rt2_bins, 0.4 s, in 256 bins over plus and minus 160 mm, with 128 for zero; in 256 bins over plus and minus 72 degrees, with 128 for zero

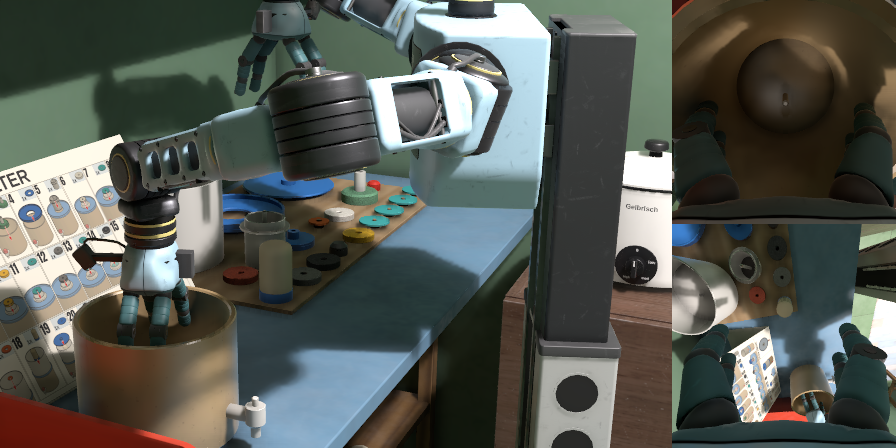R 321 -147 338, 0 0 -100, -87 49 0, 112, tips 19 -66 131, 19 66 131, -19 66 131, -19 -66 131. L 423 283 108, 0 0 -100, 0 -100 0, 112, tips 18 79 125, 19 -75 127, -19 -75 126, -19 79 124. Base. Camera 132 1408 640, 6 -95 -31, -100 -7 1

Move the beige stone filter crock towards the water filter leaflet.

0 129 129 128 128 128 128 0 128 128 128 128 128 128 128 128 128 128 128 128 128 127 146 128 128 128 0 130 129 126 128 128 128 128 128 128 128 128 128 128 128 128
